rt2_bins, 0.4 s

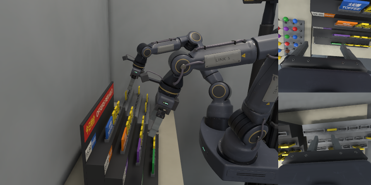R 565 -221 226, 34 0 -94, -1 -100 0, 42. L 424 332 274, 34 0 -94, 0 -100 0, 107. Base. Camera 421 1008 620, 7 -94 -33, -100 -8 2

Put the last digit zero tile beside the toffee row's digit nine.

0 140 107 113 128 128 128 158 128 128 128 128 128 128 7 128 128 128
